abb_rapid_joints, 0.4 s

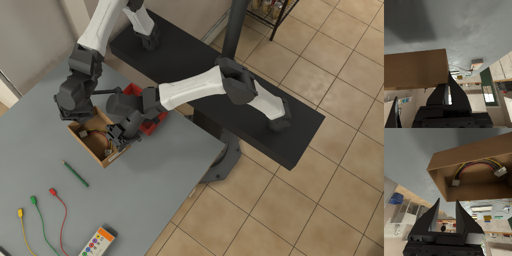R joints 14 20 88 47 113 37, 492 -235 160, 48 -28 -83, 48 88 -1, 38. L joints 47 42 73 25 117 28, 490 -76 108, 73 -12 -67, 15 99 -1, 2. Camera 685 302 1134, -36 -21 -91, -59 81 4
T_ROB_R: MoveAbsJ [13.9,19.7,87.7,46.7,112.5,37.1], vmax, fine, tool0;
T_ROB_R: g_MoveTo 37.8;
T_ROB_L: MoveAbsJ [47.1,41.6,72.6,24.8,116.9,28.4], vmax, fine, tool0;
T_ROB_L: g_MoveTo 2.1;

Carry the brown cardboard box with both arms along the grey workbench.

T_ROB_R: MoveAbsJ [13.2,4.2,110.4,32.2,108.3,21.5], vmax, fine, tool0;
T_ROB_L: g_MoveTo 0.0;
